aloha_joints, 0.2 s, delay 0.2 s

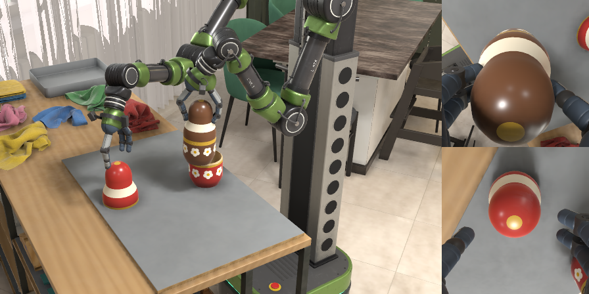R joints -22 45 60 11 -66 163, 726 64 169, 0 0 -100, -78 -62 0, 89, tips 0 -54 146, 12 53 147, -12 53 147. L joints -5 14 134 18 -108 165, 491 152 270, 4 -1 -100, 85 -53 4, 64, tips 0 40 144, 12 -41 146, -12 -41 146. Torso joints 656. Base. Camera 1257 1468 977, -48 -74 -47, -84 54 0
[-0.087, 0.241, 2.340, 0.317, -1.882, 2.872, 0.50, 0.000, 0.040, 0.144, 0.012, -0.041, 0.146, -0.012, -0.041, 0.146, -0.390, 0.793, 1.041, 0.192, -1.158, 2.846, 0.71, 0.000, -0.054, 0.146, 0.012, 0.053, 0.147, -0.012, 0.053, 0.147, 0.656, 0.000, 0.000, 0.000]

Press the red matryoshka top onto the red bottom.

[-0.204, 0.188, 2.390, 0.326, -1.923, 2.888, 0.38, 0.000, 0.009, 0.136, 0.012, -0.012, 0.140, -0.012, -0.014, 0.141, -0.390, 0.793, 1.039, 0.192, -1.156, 2.846, 0.71, 0.000, -0.053, 0.146, 0.012, 0.052, 0.147, -0.012, 0.053, 0.147, 0.656, 0.000, 0.000, 0.000]
